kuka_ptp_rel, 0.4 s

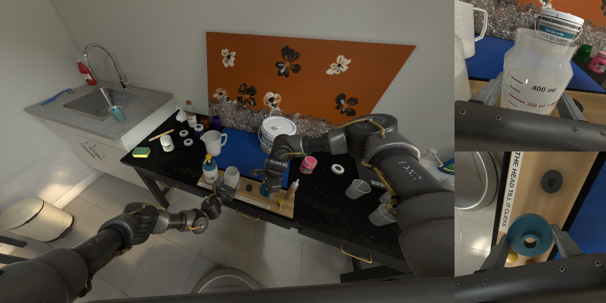R joints 84 26 -119 92 -58 -7 -120, 506 -221 74, 0 1 -100, 100 10 0, 70. L joints 42 6 -112 61 49 -21 -118, 594 -58 59, 84 -53 -14, -53 -85 0, 79. Torso joints 812. Base. Head -3 46. Camera 131 -4 749, 69 -4 -72, -5 -100 0

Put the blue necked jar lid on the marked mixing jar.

R: PTP_REL {A1 1.19, A2 -0.80, A3 0.21, A4 0.04, A5 -0.80, A6 1.08, A7 -1.10}
R: GRIP(66.9)
L: GRIP(74.9)
